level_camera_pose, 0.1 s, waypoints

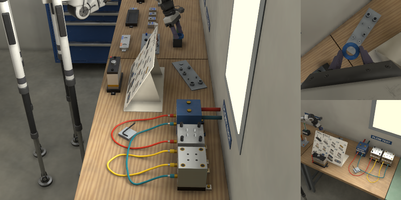R 143 1029 2006, 38 91 -18, -43 0 -90, 50. Base. Camera 1230, -1 59 81, 100 1 0
R536757751538591482457500410050 B500500500

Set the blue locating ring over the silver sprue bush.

R530743749536591480453499412040
